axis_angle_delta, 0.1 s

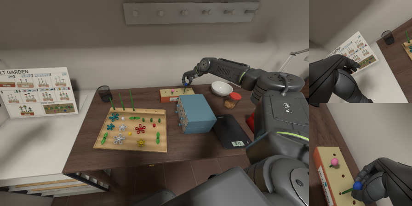R 625 -445 146, 0 -1 -100, 97 25 0, 15, tips 12 25 104, 19 52 106, 4 53 105, -9 33 49, -17 32 45. L 459 335 353, 0 0 -100, -100 0 0, 81, tips 13 10 103, 18 -89 104, 3 -90 105, -11 -90 102, -24 -88 86. Base. Head -21 46. Camera 129 -29 594, 65 -25 -72, -35 -93 0

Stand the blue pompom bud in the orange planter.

right position: 0.0 0.1 0.0; rotation: 0.97 -0.25 0.02 0.2; gripper: 0.0; thumb: 0.2 1.8 -0.6; index: -0.1 -0.9 -0.4; middle: 0.0 -0.8 -0.3; ring: 0.0 0.0 -0.1; little: 0.1 0.0 0.0
left position: 0.0 0.0 0.0; rotation: -0.20 -0.98 -0.05 0.1
base: 0.0 0.0 0.0
